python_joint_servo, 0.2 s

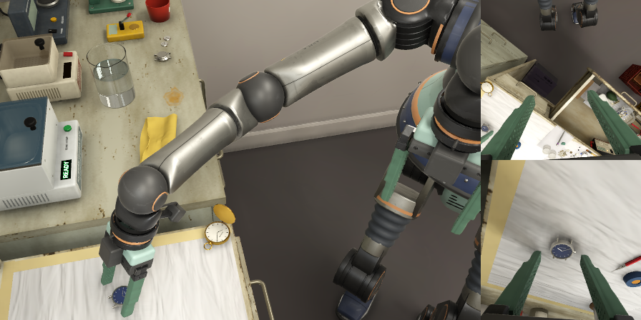R joints 62 36 -38 50 43 -78 19, 644 -436 23, 37 -12 -92, 32 95 0, 60. L joints 120 -5 -92 66 -60 98 -108, 404 -74 268, 0 0 -100, 0 100 0, 80. Torso joints 323. Camera 807 -77 751, -54 -36 -76, -55 83 -1
right.servo_j([1.088, 0.620, -0.655, 0.866, 0.743, -1.353, 0.332])
right.gripper.move(0.060)
left.servo_j([2.103, -0.080, -1.608, 1.155, -1.051, 1.709, -1.880])
left.gripper.move(0.080)
torso.move(0.323)

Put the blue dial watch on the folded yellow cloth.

right.servo_j([1.074, 0.616, -0.655, 0.858, 0.740, -1.336, 0.333])
